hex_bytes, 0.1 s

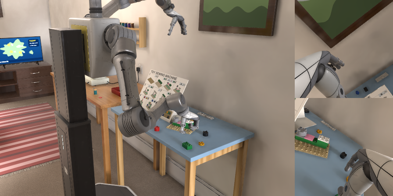R 218 621 1317, -2 100 4, 85 -1 53, 28, tips 15 20 122, 17 81 123, 7 47 80, -11 43 71. L 191 132 1746, 0 100 0, -83 0 -56, 104, tips 9 10 133, 25 -112 135, 6 -113 135, -11 -113 131. Base. Camera 687, 0 31 95, 100 1 0

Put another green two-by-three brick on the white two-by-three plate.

78779A8287F87DF859BB5800800800800800800800800800800800800800800800800800800000800800800800800800800800800800800800800800800
